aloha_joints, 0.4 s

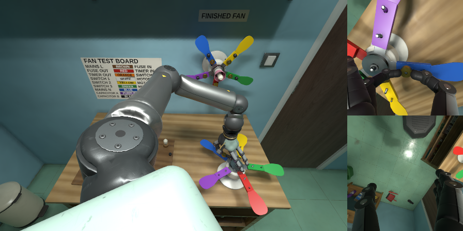R joints -39 143 49 102 -77 37 54, 522 -270 453, 0 0 -100, 0 100 0, 126, tips 0 -75 145, 23 74 147, 0 74 147, -23 74 147. L joints 77 58 -97 95 -69 -7 53, 511 351 116, 3 -6 -100, -30 95 -7, 16, tips 0 20 129, 23 -104 128, 0 -14 130, -23 -103 128. Torso joints 870. Base. Head 64 42. Camera 93 76 783, 32 66 -68, 90 -44 0
[1.351, 1.018, -1.700, 1.652, -1.200, -0.114, 0.917, 0.13, 0.000, 0.020, 0.129, 0.023, -0.104, 0.128, 0.000, -0.014, 0.130, -0.023, -0.103, 0.128, -0.672, 2.491, 0.855, 1.773, -1.349, 0.642, 0.940, 1.00, 0.000, -0.075, 0.145, 0.023, 0.074, 0.147, 0.000, 0.074, 0.147, -0.023, 0.074, 0.147, 0.870, 0.000, 0.000, 0.000, 1.114, 0.739]

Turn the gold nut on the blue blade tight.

[1.423, 0.972, -1.805, 1.610, -1.208, -0.044, 0.018, 0.01, 0.000, 0.007, 0.121, 0.023, -0.104, 0.128, 0.000, 0.008, 0.116, -0.023, -0.103, 0.128, -0.673, 2.490, 0.855, 1.775, -1.348, 0.640, 0.942, 1.00, 0.000, -0.075, 0.145, 0.023, 0.074, 0.147, 0.000, 0.074, 0.147, -0.023, 0.074, 0.147, 0.871, 0.000, 0.000, 0.000, 1.113, 0.739]
